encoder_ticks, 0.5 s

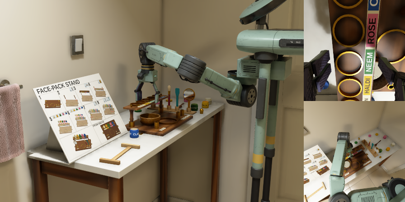R joints -73 113 77 106 64 95 -126, 660 108 917, 1 0 -100, -100 2 -1, 87. Torso joints 545. Base. Camera -208 1742 1324, 45 -87 -22, -89 -46 0
1222,3339,2920,3257,2774,3128,609,87,545,0,0,2048

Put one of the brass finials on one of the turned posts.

1298,3345,2912,3113,2778,3205,781,46,544,0,0,2048
